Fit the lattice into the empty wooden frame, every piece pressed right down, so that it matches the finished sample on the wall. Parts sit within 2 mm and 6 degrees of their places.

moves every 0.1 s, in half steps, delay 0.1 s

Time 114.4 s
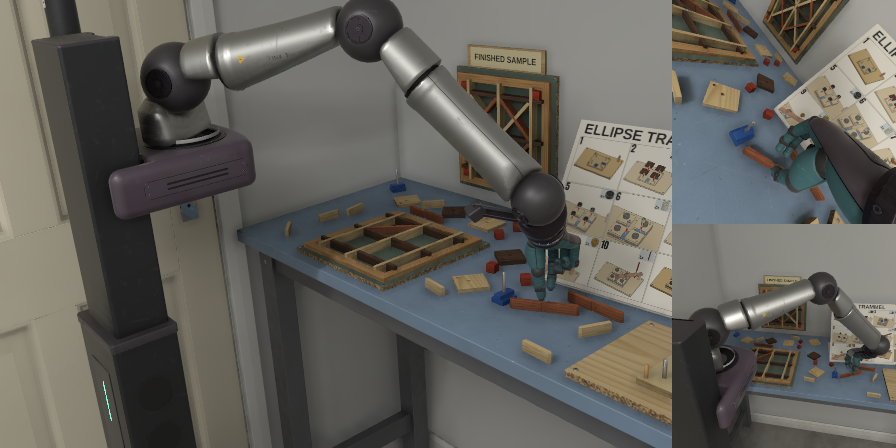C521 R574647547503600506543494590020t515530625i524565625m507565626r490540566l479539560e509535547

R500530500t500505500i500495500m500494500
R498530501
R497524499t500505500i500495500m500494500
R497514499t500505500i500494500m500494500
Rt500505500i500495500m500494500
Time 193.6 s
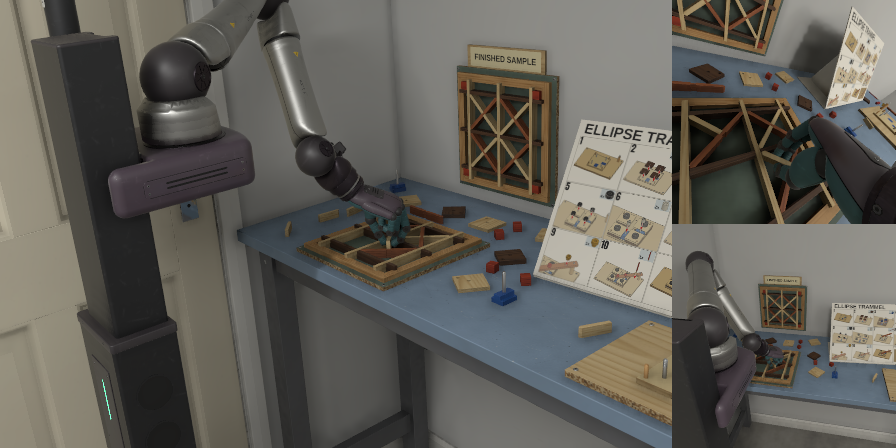C521 R515648618509598518599494486007t514534624i523556625m507556626r490543556l478542551e462527654

Rt500499500i500504500m500505500r500499502l500499501
Rr500497503l501497503
Rm499501500r500498506l500499504
Rr500499504l500499503
Rr500500503l500501504
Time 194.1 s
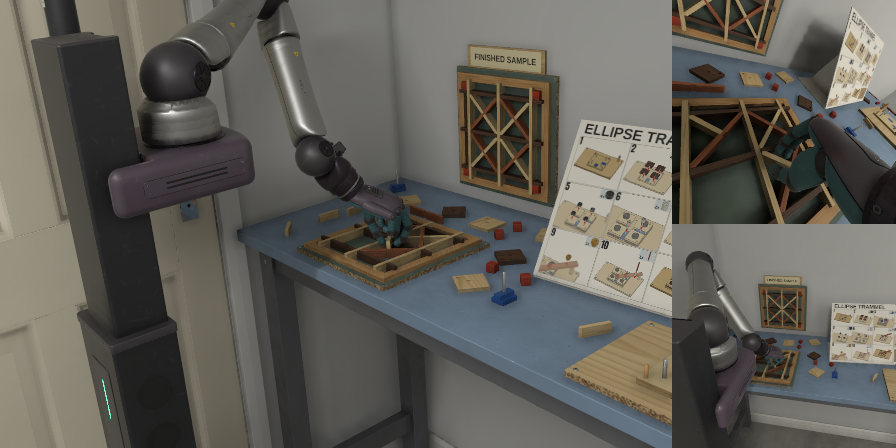C521 R515648619509598518599494486015t514532624i524561625m507562626r490540559l478540554e462527654

Rr500500502l501499504
R501498497r500500502l501499504
R501486497r500500502
R501472497498500501500r500500502
R495462496494500506500r500500502
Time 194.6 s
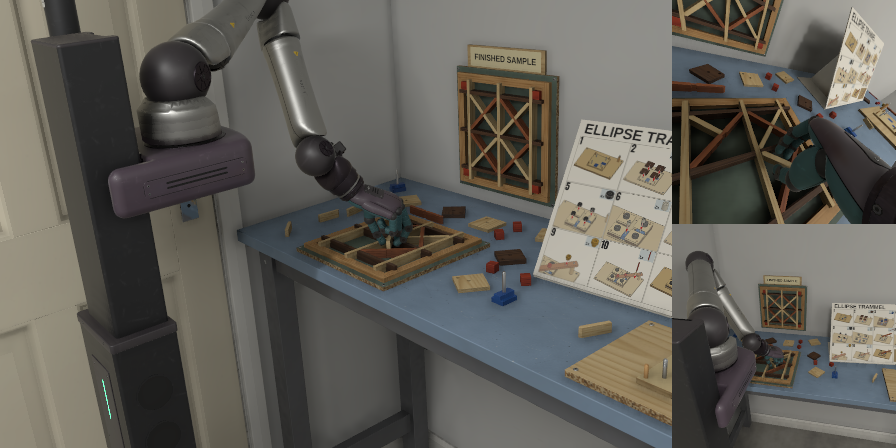C521 R515647619509598518599494486014t514532624i524561625m506562626r490540564l479539559e462527654

R491462497489502512500
R484472494482502519500r500500501
R482486495475502524500
R484500494477502523500
R488510496482502517500
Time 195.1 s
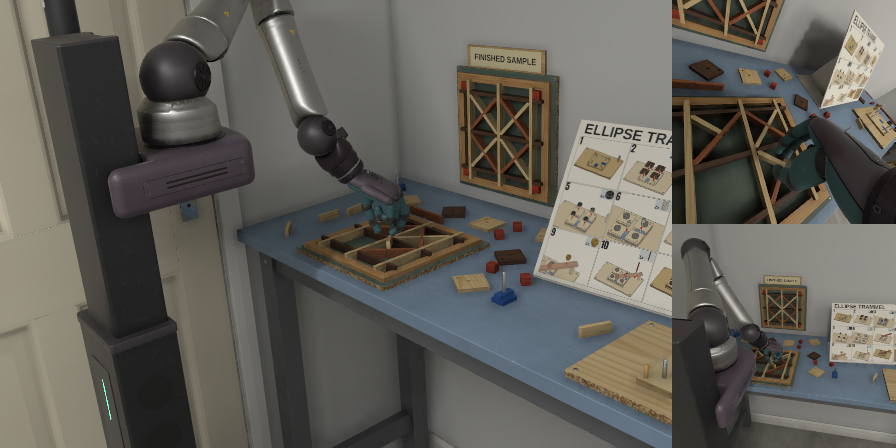C521 R513641618500600509599502485014t514532624i524561625m506562626r490540566l479539559e459514650

R492516496
R496518498
R498520497
R499520498
R499520498m501502501
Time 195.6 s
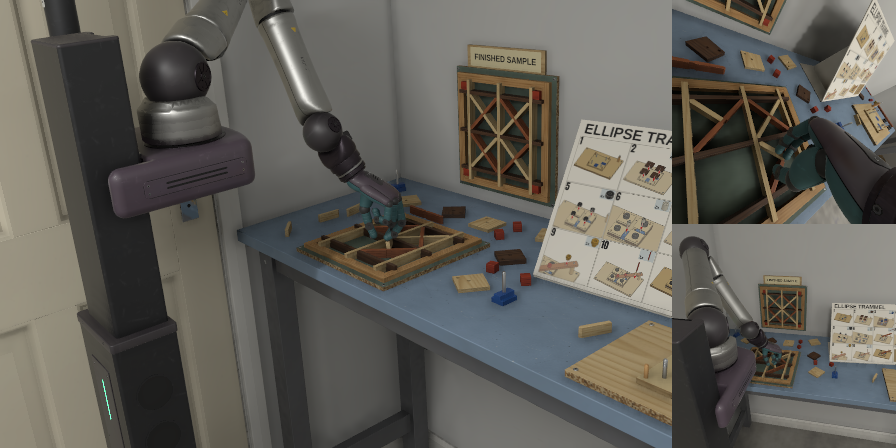C521 R511644617493600501598508484013t514532624i524561625m506560625r490540566l479539559e459514651

R499524498m501503501
R496526498i500502501m501504502
R496528498i501503501m501506502
R496524498i501504502m500507503
Ri501505502m500507503
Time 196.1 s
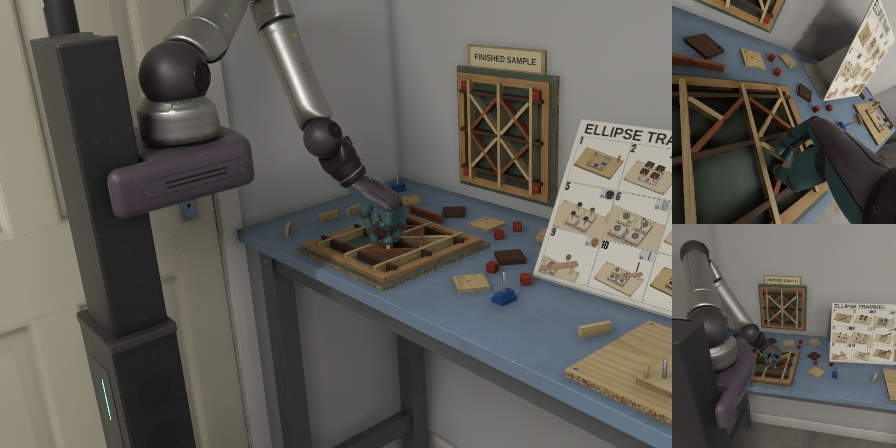C521 R511647617493600501598507484011t514532624i523559624m506558623r490540566l479539559e459518652

Rm500507503
Ri501506502m500507503
Ri502507503
Rm501506503
R497504499i502508503m501506503
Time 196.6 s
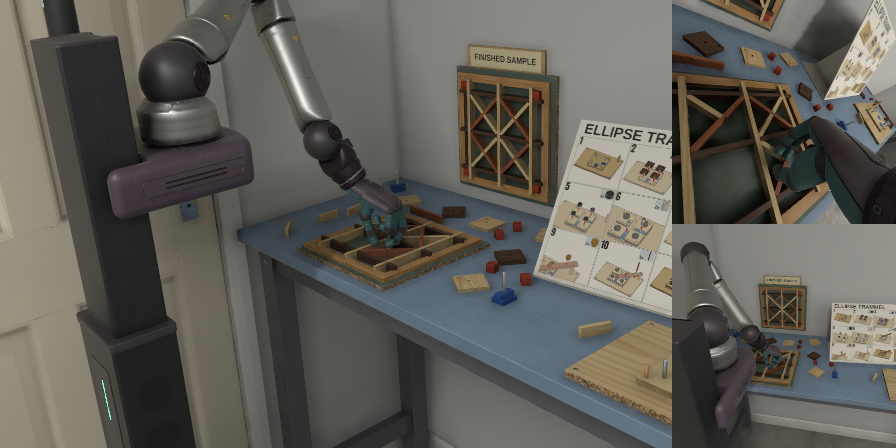C521 R511648617494600501598507483013t514532624i523559624m506561625r490540566l479539559e459519652

R497486499i502509502
R506466487501504502500t501497500i502512502m500509502
R519448464500514500500m500507501
R532444431499526498500i499499499m500499499
R544456404501538497500t500499500i498495498m500495498e546468458
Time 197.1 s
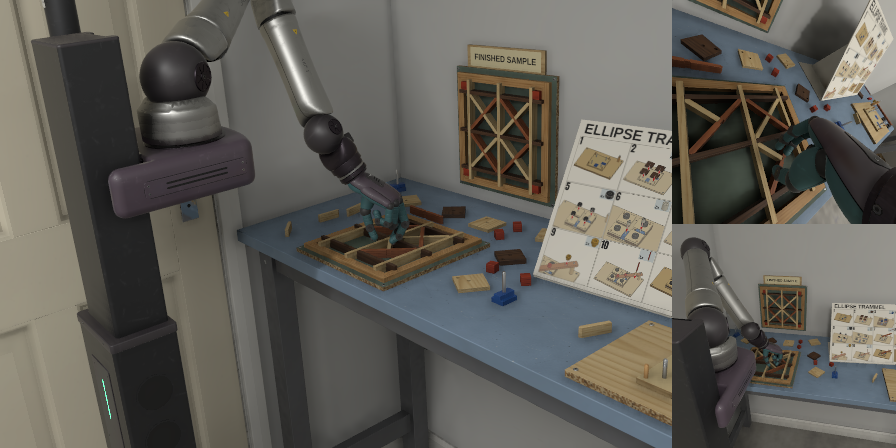C521 R512643616493600501598507481025t515530624i525570627m507570627r490540566l479539559e460514650

R551474385499544496500e562490459
R557488376498548494500i500497499
R561494374497548495500i500499500
R565498373497550495500
R572498373497550495500
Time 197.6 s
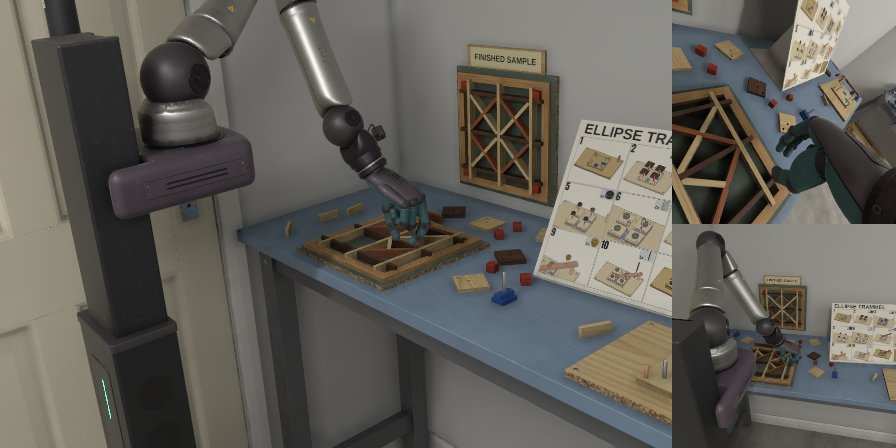C521 R522638594496600502588504453021t515529624i524564625m507565625r490540566l479539559e472510641

R579500376497548495500
R586500384495544496500
R595498390495542496500
R602498397495540496500
R608498403498538497500
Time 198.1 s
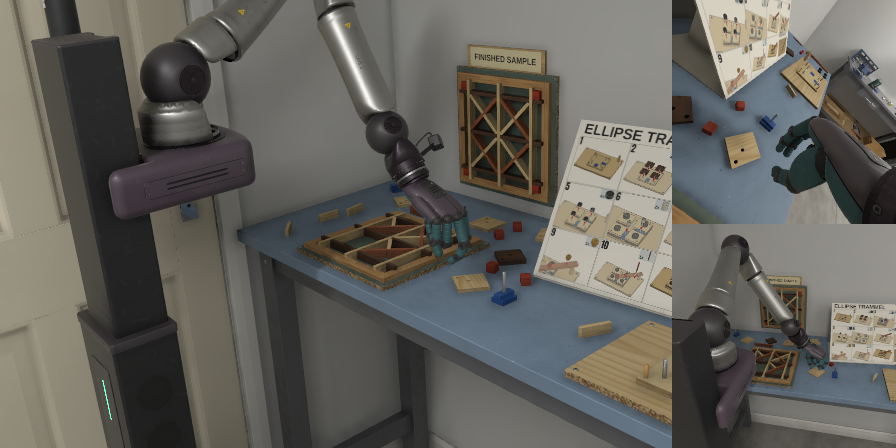C521 R539638569500600500568500426020t515529624i524565625m507565625r490540566l479539559e489514628

R612498408498536497500
R613498409496534498500
R614500411496534498500e559560437
R615500413496534498500
R614500411496534498500
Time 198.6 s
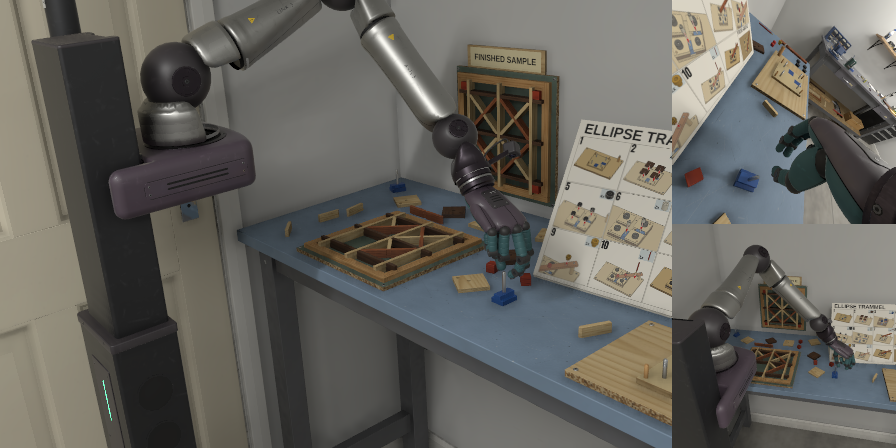C521 R563638549501600498546498411020t515529624i524565625m507565625r490540566l479539559e502524616

R614500411496534498500
R608506417496532498500
R598514426496528498500
R575522443496520498500
R548532464498514497500
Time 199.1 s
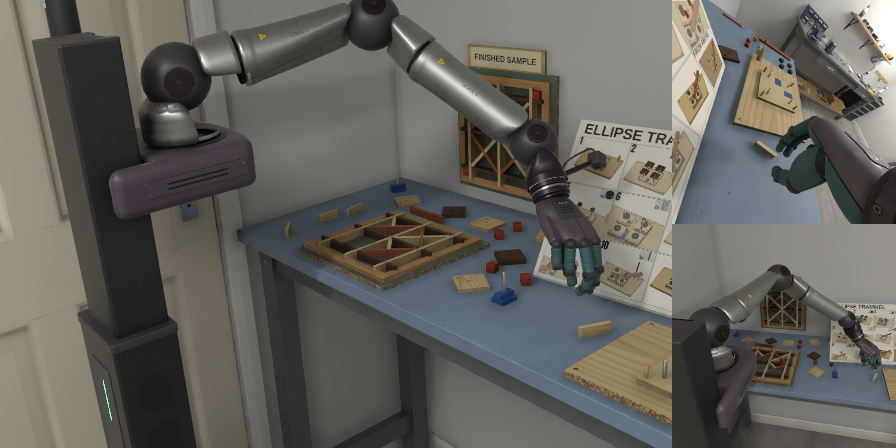C521 R586639531500600495523495403020t515529624i524565625m507565625r490540566l479539559e512541599

R526534481
R509530492
R502520496
hold
hold
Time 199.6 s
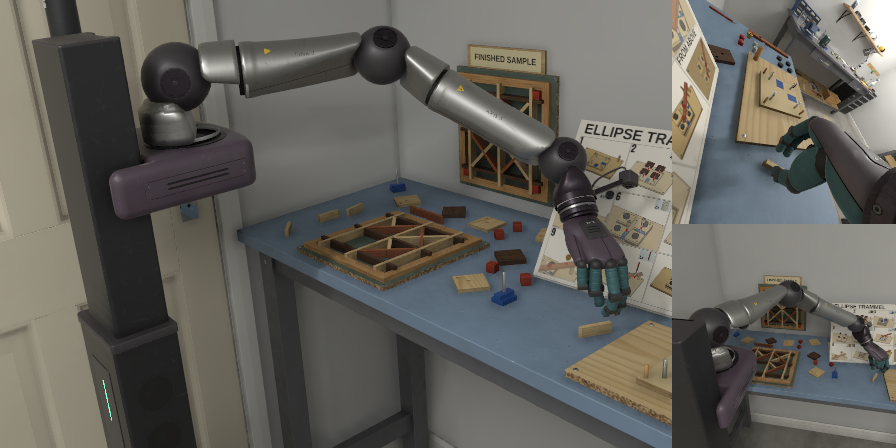C521 R593645526501600494517494402020t515529624i524565625m507565625r490540566l479539559e515552590

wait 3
R497498502
R495498503
hold
hold
R497496502
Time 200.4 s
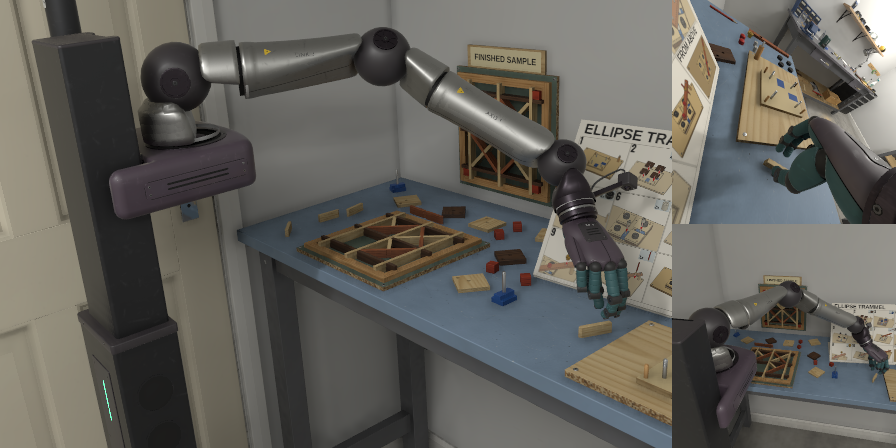C521 R593646526501600494517494402020t515529624i524565625m507565625r490540566l479539559e515553591

hold
hold
R488506496
R480514492
R480526492
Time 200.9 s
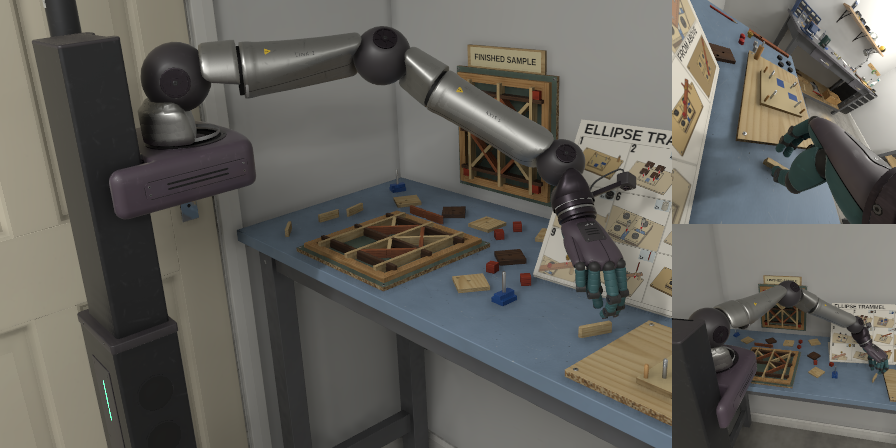C521 R592646526501600494517494402020t515529624i524565625m507565625r490540566l479539559e515552591

R487530494t500504500i500495500m500495500
R494530499
R497524499t500504500i500495500m500495500
R498514501t500504500i500494500m500494500
R497506499t500504500i500495500m500494500
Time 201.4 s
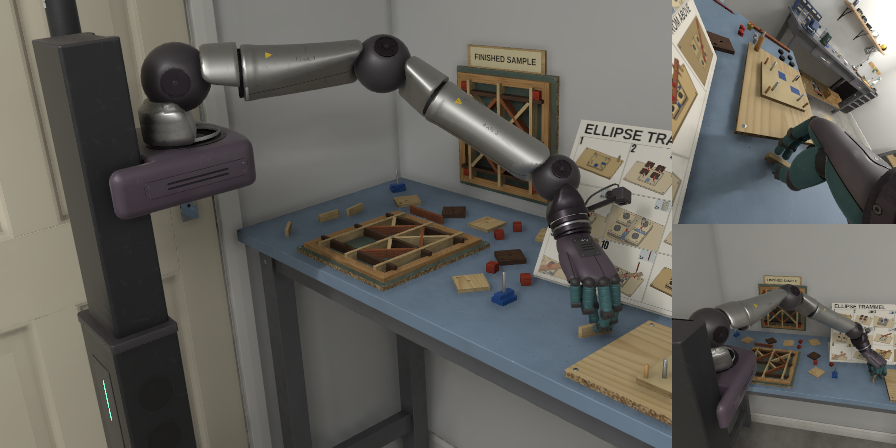C521 R590652525501600494517494402011t515533624i524559626m507560626r490540566l479539559e515556591

Rt500504500i500494500m500494500
Rt500499500i500494500m500499500
Rt500506498i499497498m499497498
Rt501512496i498495497m499495497r500500498l500500498
Rt502518494i498495497m499493496r500500497l501500497
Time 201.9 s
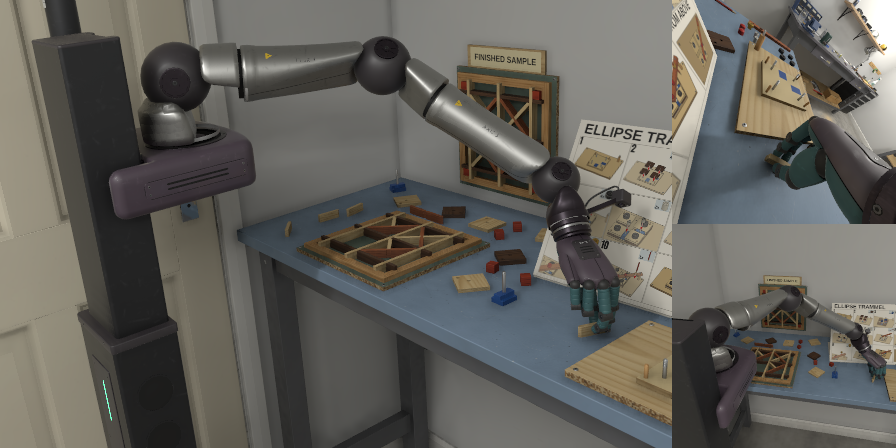C521 R590653525501600494517494402005t515535624i524554626m506555625r490540566l479539559e515556590

R498494501t502516494i499494497
R498480501i499492497m500493497r500500497l501501497
R495460503500498500500r500500497
R485436510500494500500t501514495l500500498
R471422521500488500500m499492496r500500497l500500498
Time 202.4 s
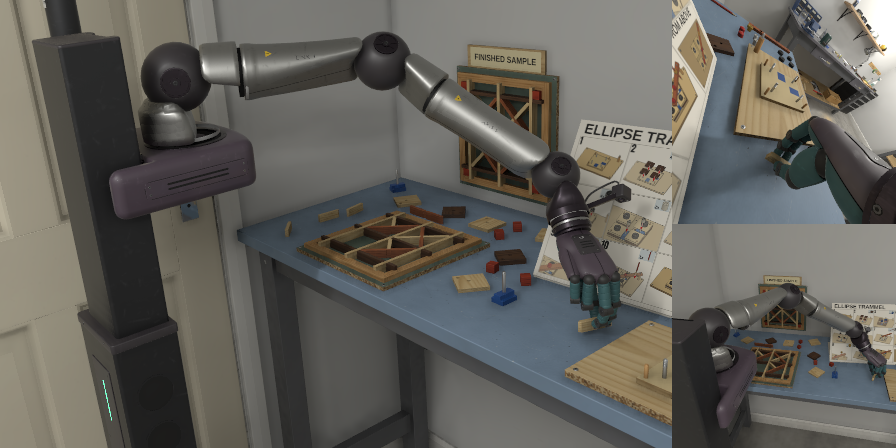C521 R590649525501600494518494402003t515537624i524555625m507555625r491540561l479540555e515555591

R443428540500476500500
R419446558500464500500r500501497l500501498
R400468570500454500500
R394484575498450501500
R391494574498450501500r499501499l500501499
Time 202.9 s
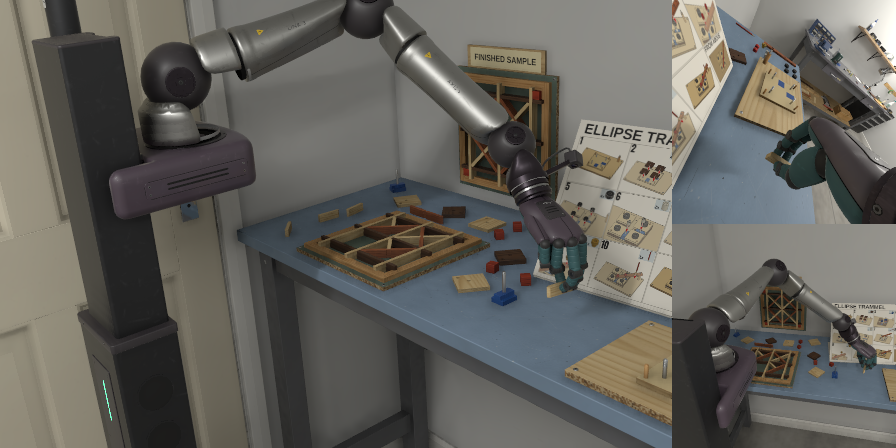C521 R577638535503600494539494408003t515537624i524555625m506555625r491540557l479540552e510534604

R391498574501452502500
R392500573501452502500
R394500572501452502500r500502499l500501499
R395500574500450500500
R394498575500450500500e460472545
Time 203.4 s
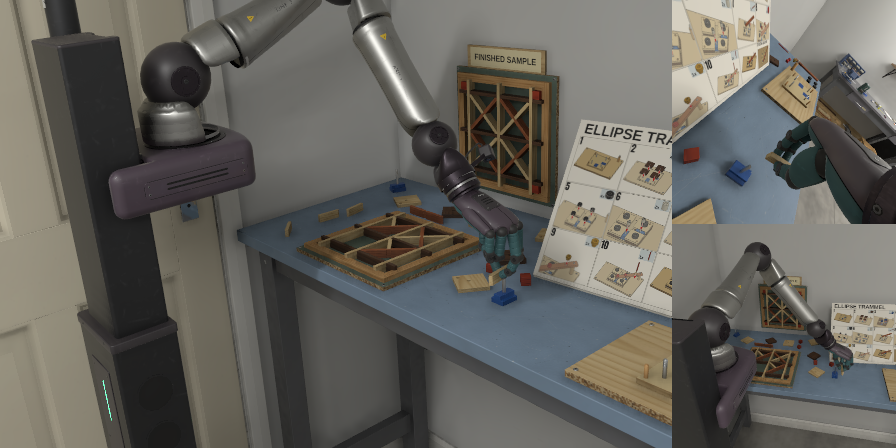C521 R555637551504600495568494427003t515537624i524555625m506555625r490542556l478542551e500520615

R394500582500452500500e458480552
R395500588501452502500e453488560
R399500598503456501500
R403500604503458501500
R412500613503464501500
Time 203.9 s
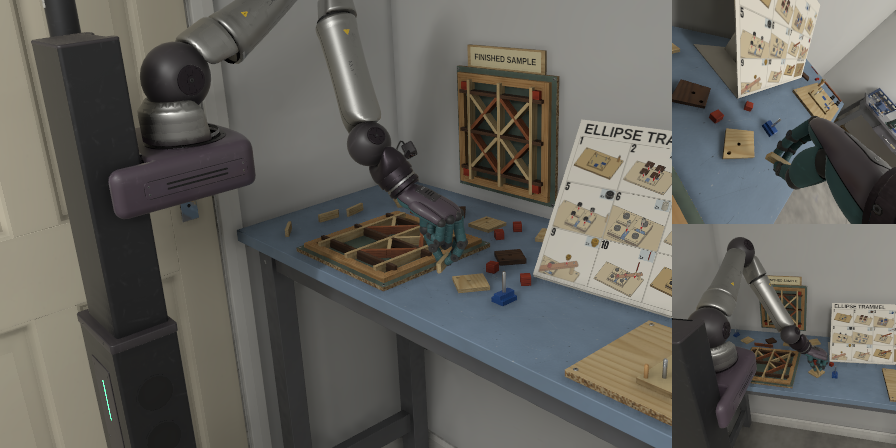C521 R534637569505600497589494455003t515537624i524555625m506555625r490543556l478542551e491516627

R419500618500468500500
R427500622500472500500e399500583
R432502622500474500500e391502579
R439508612501478502500e396506568
R450514595501482502500e411512554
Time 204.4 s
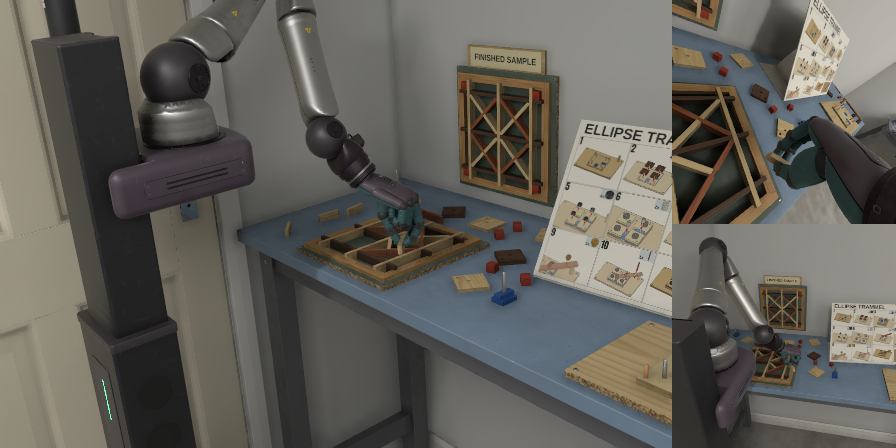C521 R518638595506600498597494475003t515537624i524555625m506555625r490543556l478542551e473516644

R464524569500486500500e438524541
R478532546500490500500e463532531
R488532522
R496526508
hold
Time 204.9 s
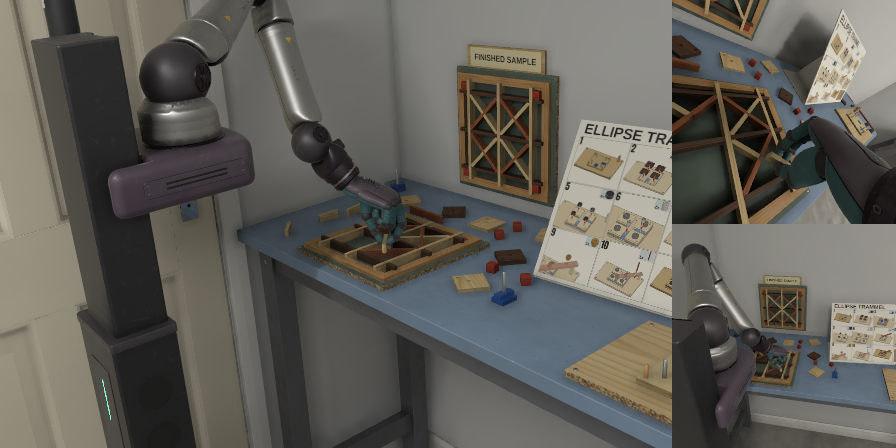C521 R512643607506600498598494483003t515537624i524555625m506555625r490543556l478542551e460520653

hold
R501502497
R501500497
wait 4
R502500496
R504500495
hold
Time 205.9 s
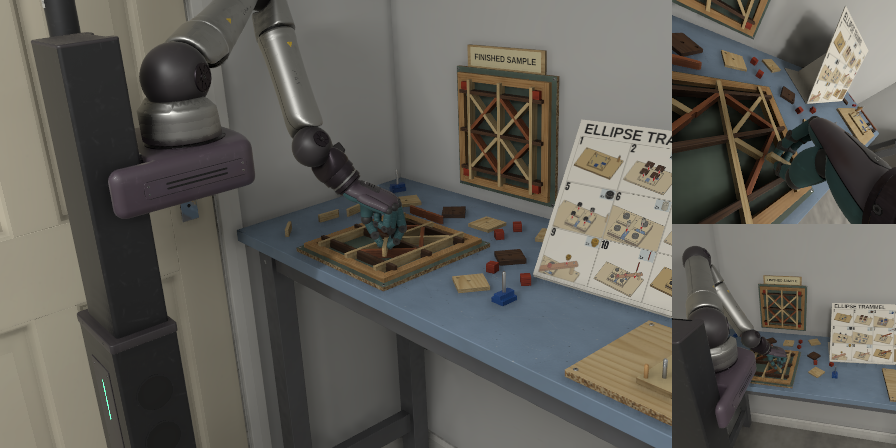C521 R512645607506600499598494484003t515537624i524555625m506555625r490543556l478542551e460522653

hold
hold
hold
R499502496506500498500
R501504494513500498500
R500510493t502514495i497491496
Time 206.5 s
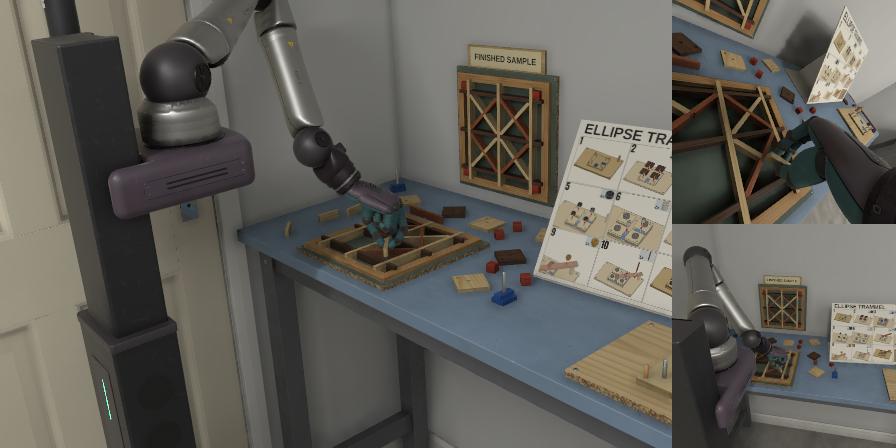C521 R513645607506600499598494484003t515537624i524555625m506555625r490543556l478542551e461522653

R501512494
R498510494
R497506492
R498502494493500500500
R499504498484500501500
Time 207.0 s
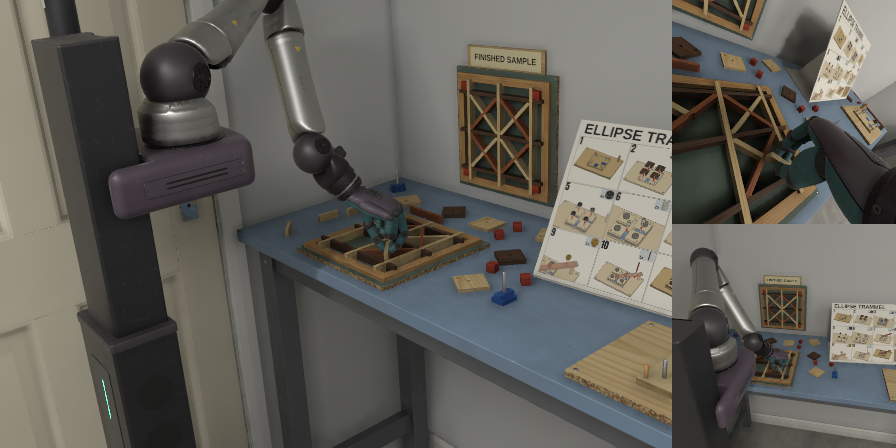C521 R513647606507600504598494483003t515537624i523554625m506555625r490543556l478542551e466524651

R501506502478502503500
R499506503476502504500
R499506503
R500504500t501514495i499492497
hold
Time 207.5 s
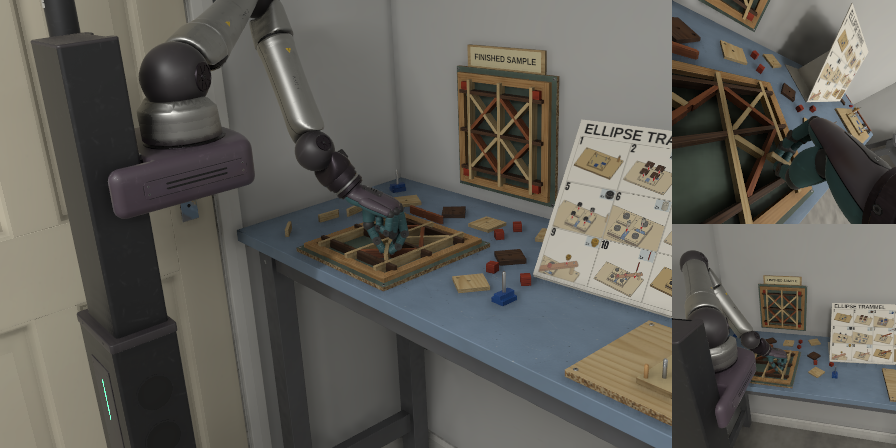C521 R513647607505600492598494483003t516536624i523554625m506555625r490543556l478542551e457526656

hold
hold
R499500498
Rt501511497i499494498m500495498
R498498497t500504499i500498499m500498499
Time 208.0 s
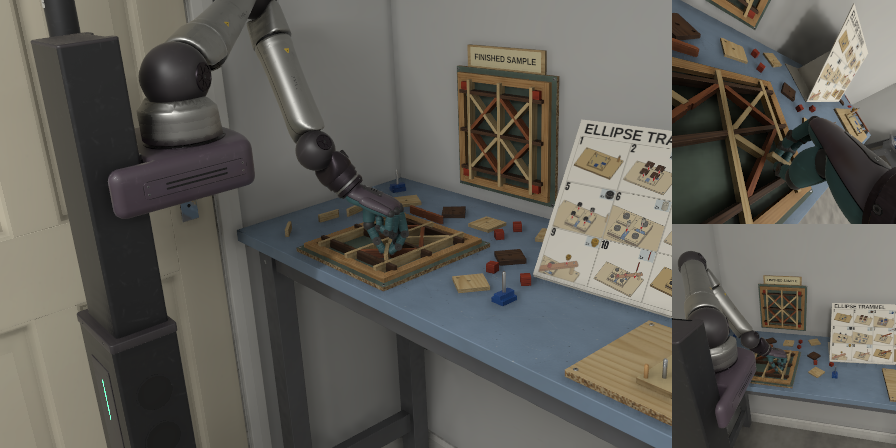C521 R513647607505599490598494483003t515536624i523554625m506555625r490543556l478542551e456526656

Rt500499500i500501500m500501500
Rt500497500i500503500m500503500
Rt500496500i500504500m500504500
hold
Rt500499500i500503500m500504500r500499502l500499501
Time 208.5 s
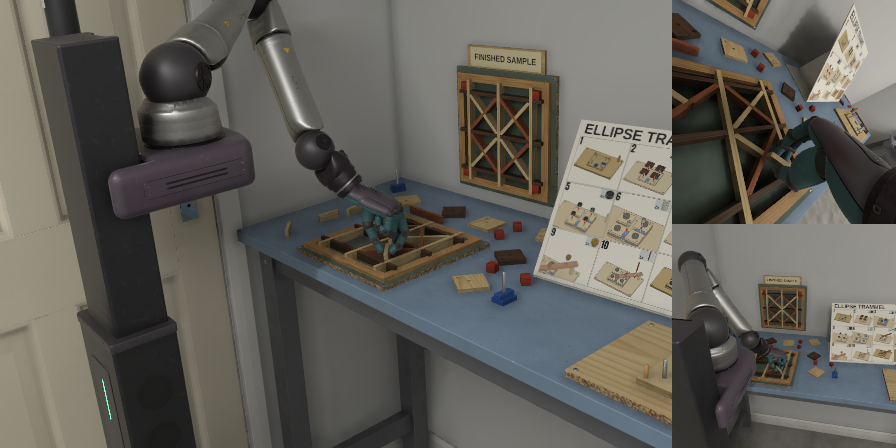C521 R513647606505599490598494483009t515533624i524557625m507558625r490543556l478542551e456526656

Ri500503500r500497503l501498505
Rr500498506l500499503
Rr500499504l501498506
hold
Rr500500502
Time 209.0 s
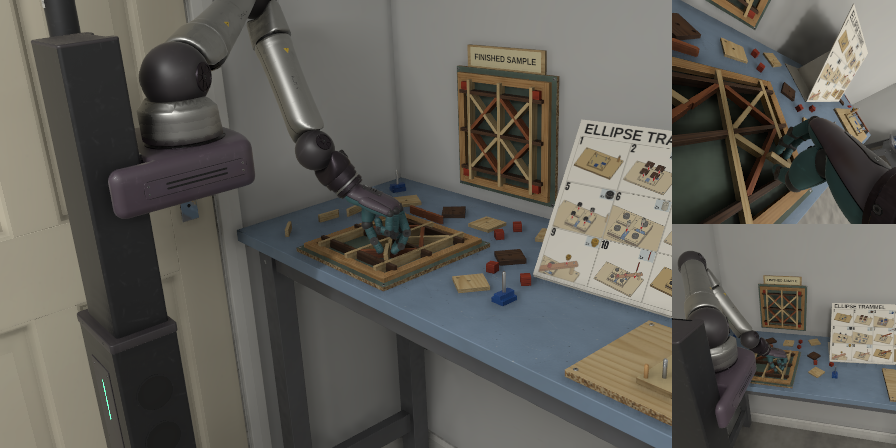C521 R513647606505599490598494483014t515532624i524561625m507562625r490540561l478540555e456526656

R501498497r500500502l500500502
R501488497r500500502
R499476498r500500502
R497466499504500502500r500500502
R494464502507500507500r500500502
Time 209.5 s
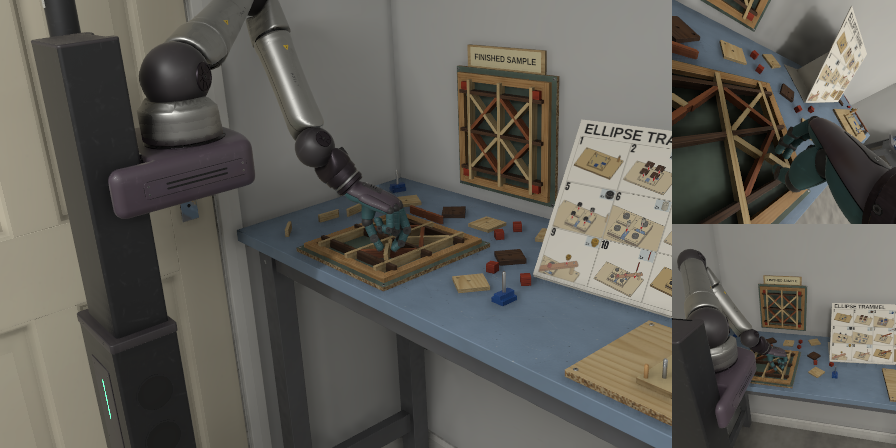C521 R513645607505599491598494483014t515532624i524561625m507562625r490540564l479539559e456525656

R489474505513500516500
R485488510518500520500
R487502509517500518500
R489510505512500514500
R494516502
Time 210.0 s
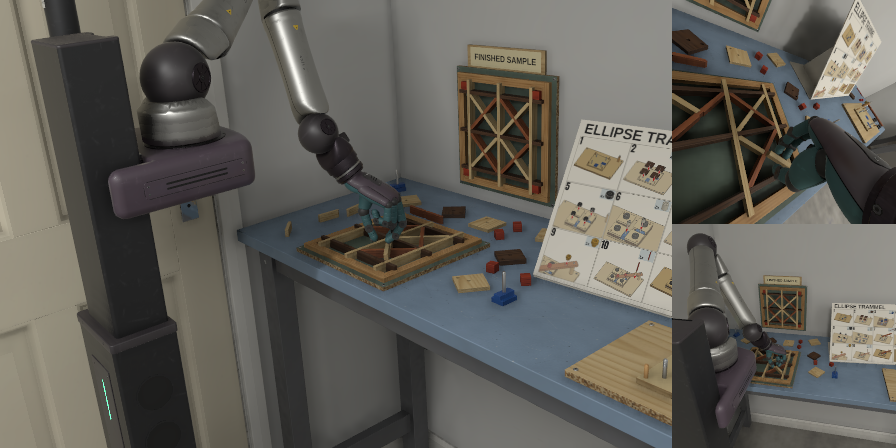C521 R510642609495600500598505483014t515532624i524561625m507562625r490540566l479539559e464512647

R496518501
R497518499
R499518498
R499522498i500502501
R499524498
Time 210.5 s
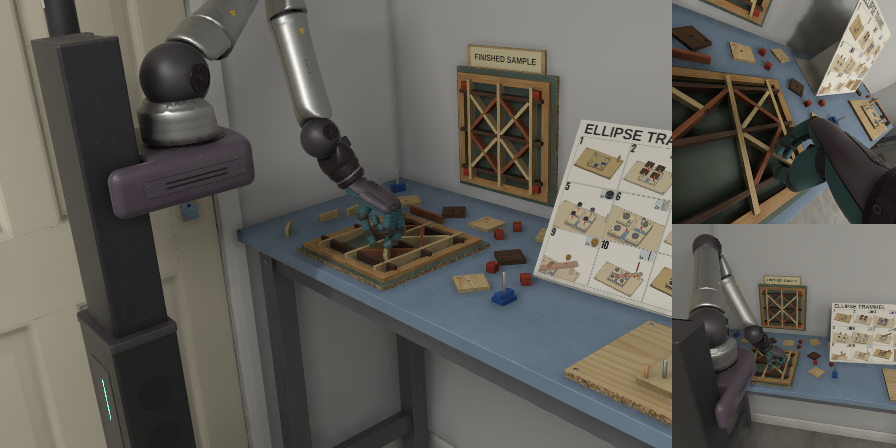C521 R510645609493600502598507483013t515532624i523559624m507561625r490540566l479539559e468513645

R496526498i501505502
R493530497m499502501
R493526497i501507503
hold
Ri501507502m500502501
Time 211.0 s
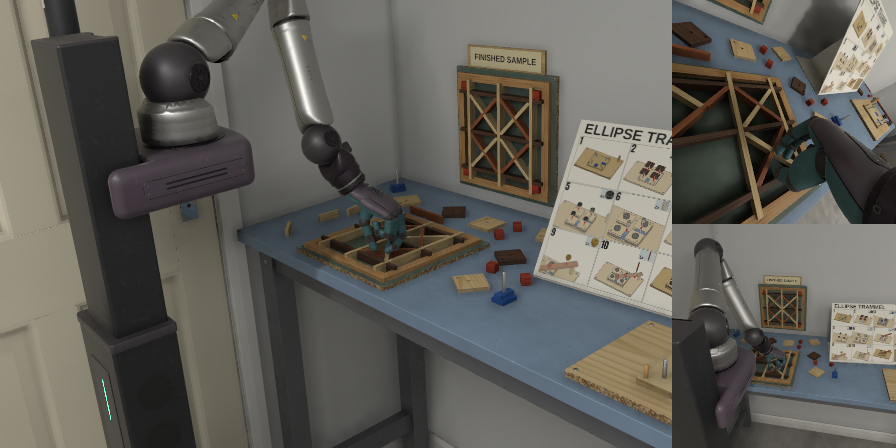C521 R510648609493600502598507483013t515532624i523559625m506561625r490540566l479539559e469516646

Ri501507502m500502501
Ri502508502
Rm500502501
R495504496i502509502e498506504
R496490498i502509503
R496476498m501502502
R499464498i501507502m501501501
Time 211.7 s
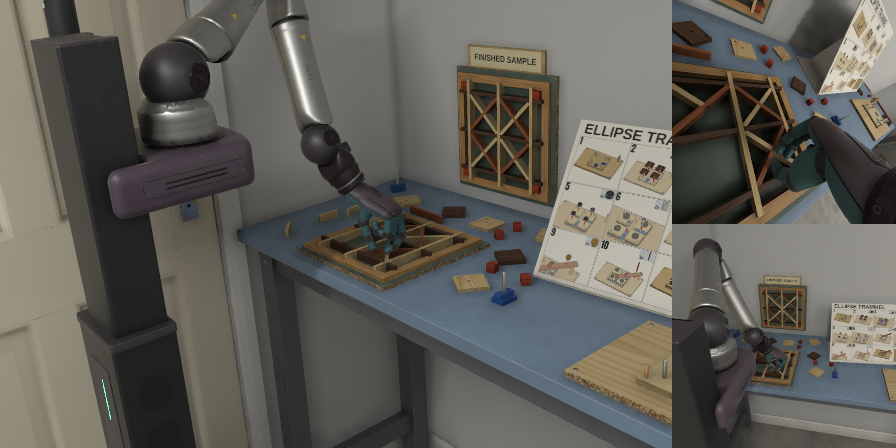C521 R510647609493600501598507483015t515532624i524562625m506563625r490540566l479539559e469516646

R499464496i499497499m500499499
R499474496i499494498
Ri499494498
hold
hold
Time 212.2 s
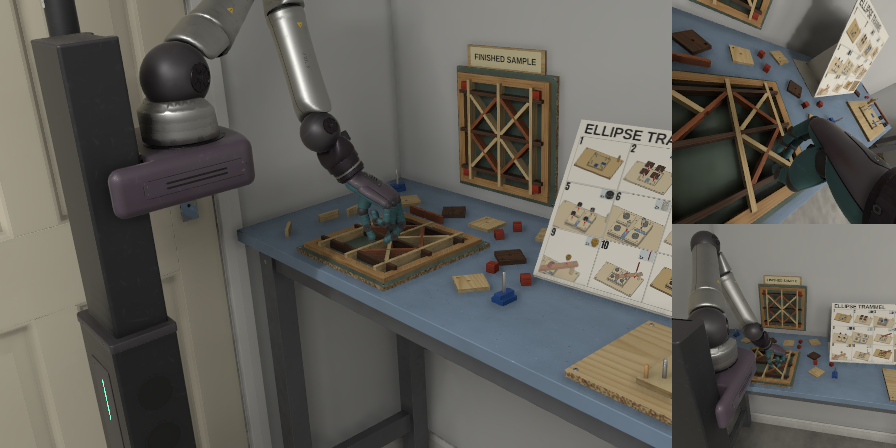C521 R510642609492600501598508483015t515532624i524563626m506562625r490540566l479539559e467510644

hold
Rt500498501i500502501m500499500
Rt499489502i499513503m499493496
Rt499474502i498528502m499482477
Rt500464500i496535499m500483461
Rt501467497i493530496m501491458
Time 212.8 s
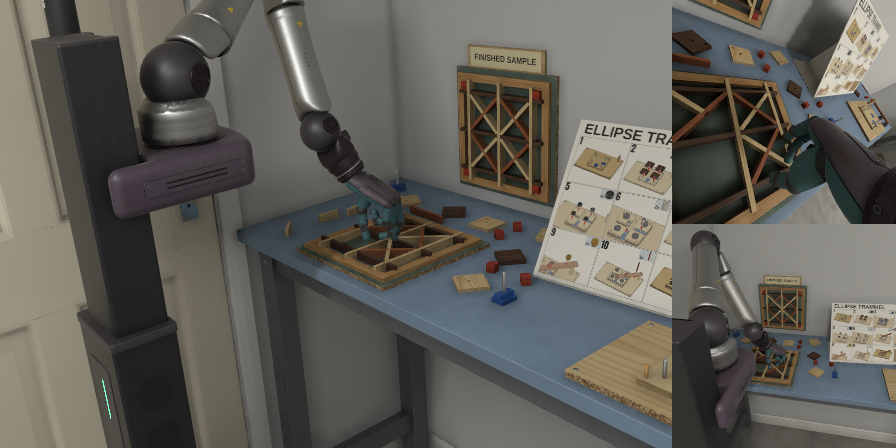C521 R510642609492600501598508483035t515515627i523582628m505548610r490540566l479539559e467509644

hold
Ri495506498m501500489
Ri498503499m500500496
hold
hold
R507488500502498499500t500516501i500488501
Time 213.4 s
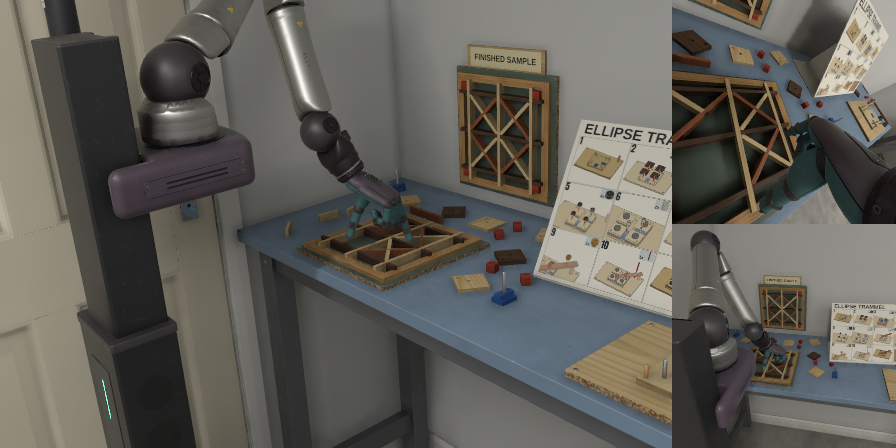C521 R510642609492600501598508483071t516488623i515605624m506544574r490540566l479539559e467509644

R520478506
R548474514501496497500t499514501i499487501
R573480524499494496500t499511500i499487500
R600488532498492494500t500513500i500487500
R616492538498490494500t500512500i500489500
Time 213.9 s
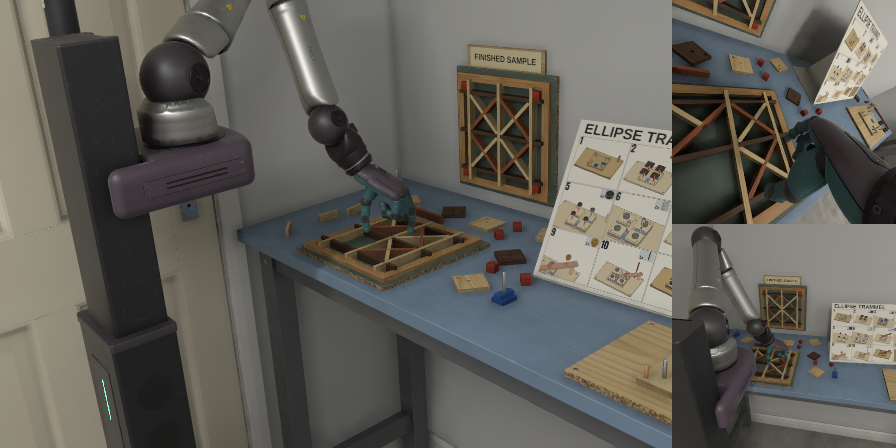C521 R516638611493600501599507485045t515506625i515589626m506544574r490540566l479539559e467506641

R626494542500490493500t500510500i500488500
R627496544500488493500t500509500i500488500
R628498545500490493500t500509500i500493500
R628498545500490493500t500503500i500494500
R628500545500490493500t500504500
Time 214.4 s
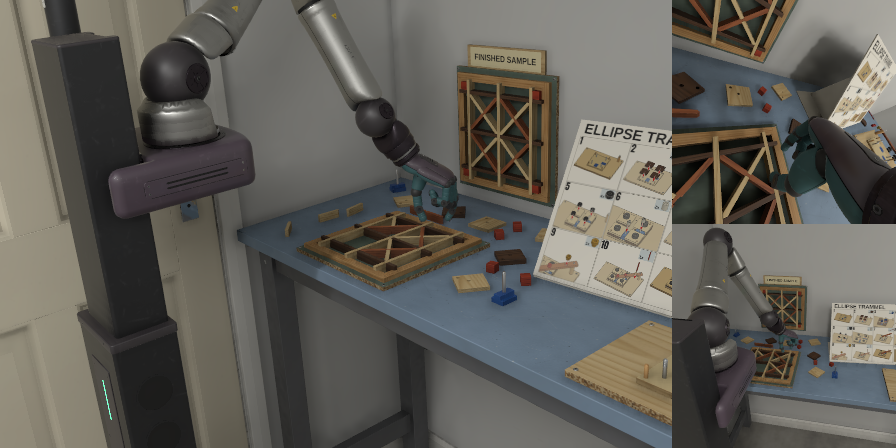C521 R542638620498600500600503493019t515523625i515571625m506544574r490540566l479539559e476508636

R626504542500490493500t500504499i500494499
R615510540500490493500t500501500i500499500
R599516533501492494500t500501500
R569526524501494494500
R542532513502496496500
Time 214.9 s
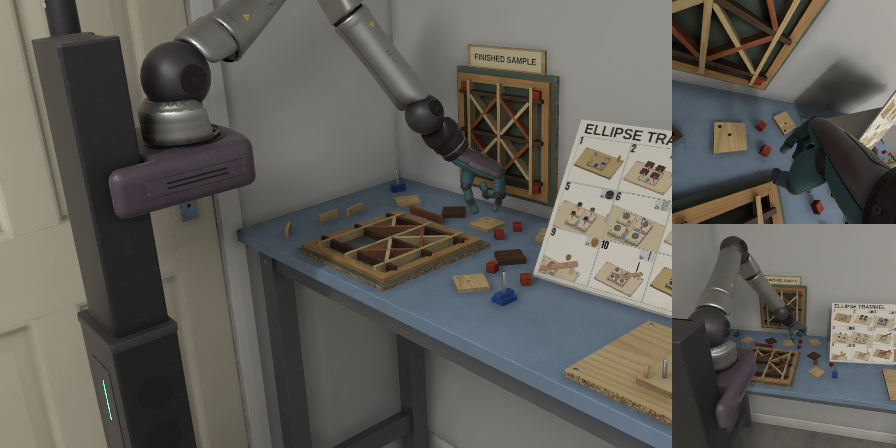C521 R567639629502600500600498500014t515526625i515567625m506544574r490540566l479539559e488516631

R518532505
R506526501
hold
hold
hold
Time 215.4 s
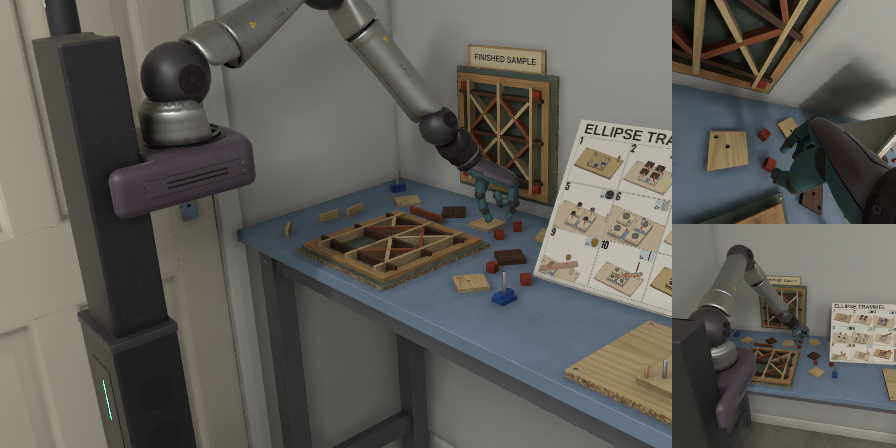C521 R572645631503600501600497501014t515527625i515568626m506544574r490540566l479539559e492523631

hold
hold
R499508498
R499518498498502501500
R499528498
R499532498t500506500i500494500
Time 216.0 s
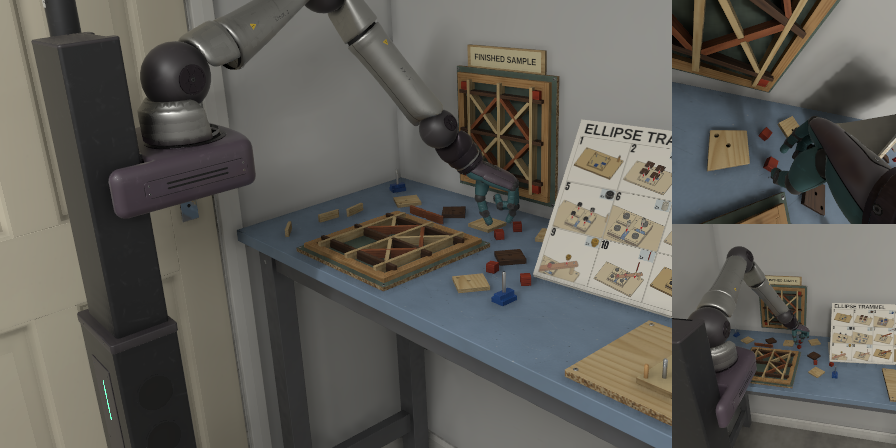C521 R572647631503600500600497501014t515527625i515568626m506544574r490540566l479539559e492524631

R500530500
R499526498t500506500i500494500
Rt500505500i501494500
Rt500501499i500498499
Rt500507498i501492498m500500499r500500499
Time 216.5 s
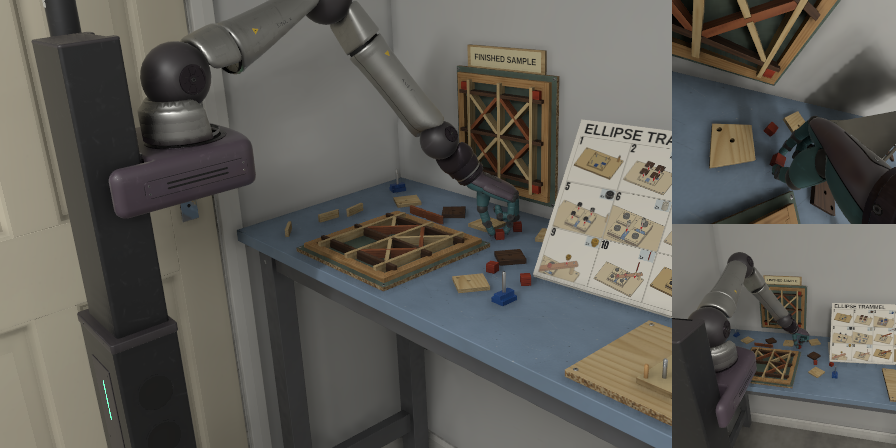C521 R573652631503600500600497500006t515532625i515562626m506544574r490540566l479539559e492529633

Rt501513495i502487495m500500497r500500497l500500497
Rt502517494i503484494l501500497
Rm500500497r500500497
Rt502517495m500500497r500500497l501501498
R499496498t502516495m500500497l501500498
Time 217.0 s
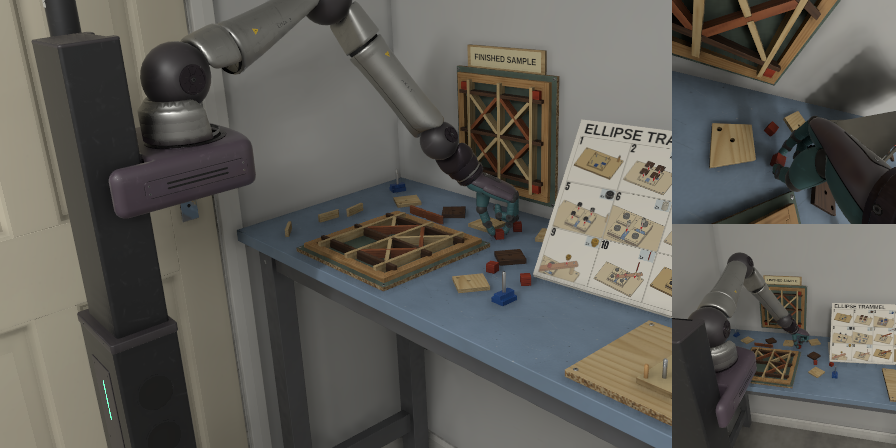C521 R573653631503600500600497501004t515533624i516560625m506544571r490540562l479539556e492530633

R499480498m500500497r500500497l500500498
R498462497500498500500m500500497r500500497l500500498
R491438494500492500500
R481424489500486500500m500500497r500501498l500501498
R467432483500474500500e499418451
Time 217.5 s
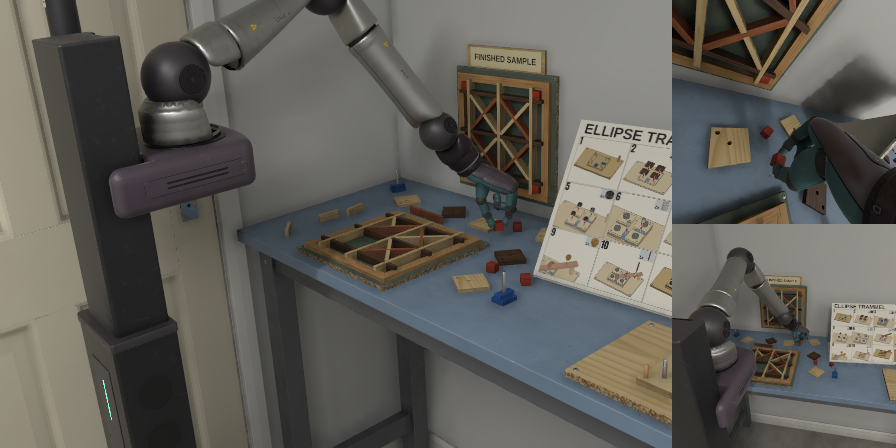C521 R572646631503600500600497503004t515533624i516560625m506544566r491540559l479540553e492525631

R456450476500462500500m500500497r499501498l500501498
R446472476500454500500
R444486472500452500500
R442494474501452502500m500501499r500502499l500501499
R444500472501452502500
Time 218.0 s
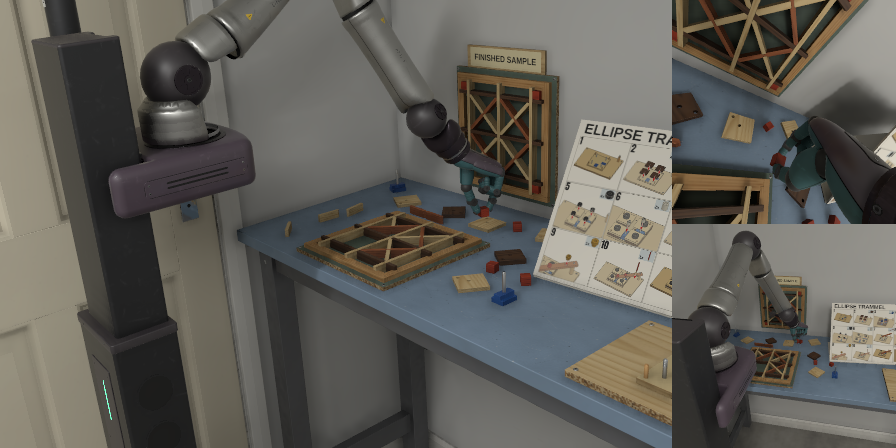C521 R563638626503600500595497530004t515533624i516560625m506544563r490541556l478541551e493510620

R449506476503456501500
R455512479503462501500
R466522484501470502500
R478528488500480500500
R487530492
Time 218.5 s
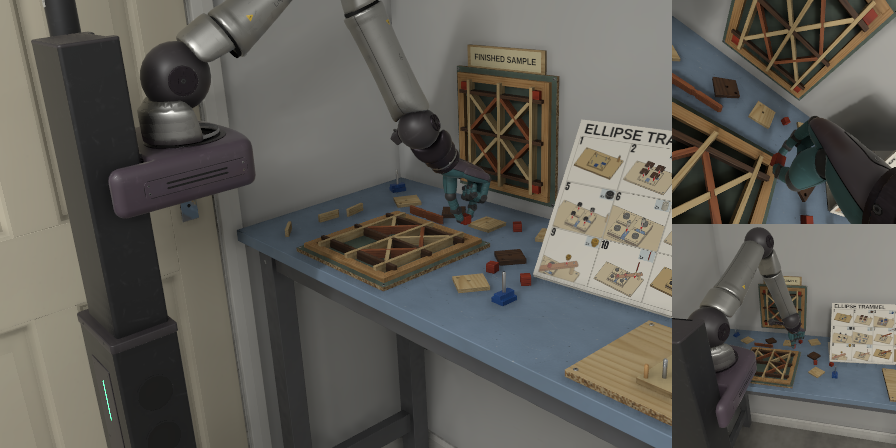C521 R553640622503600501583497556005t515533624i516560625m506545562r490543556l478542550e498507607

R493524497
R496516498500498500500
hold
hold
hold
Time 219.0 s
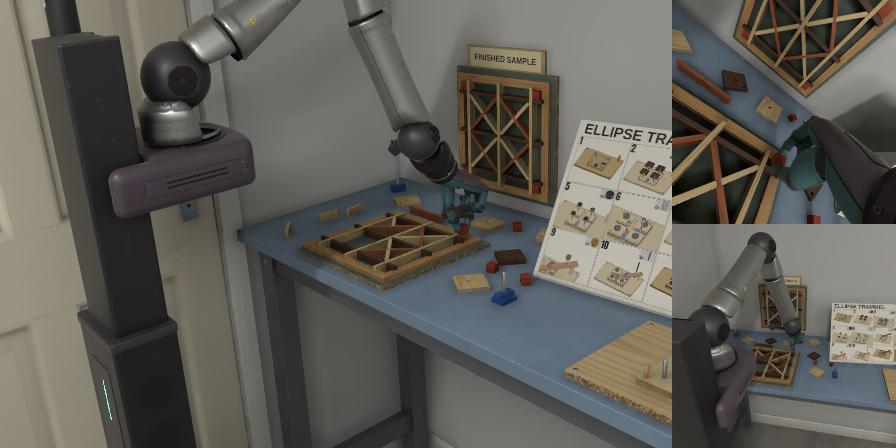C521 R552644622503600501581497558005t515533624i516560625m506545562r490543556l478542550e500511607

hold
Rt503516495i502485495
hold
hold
hold
R501502502502498511500
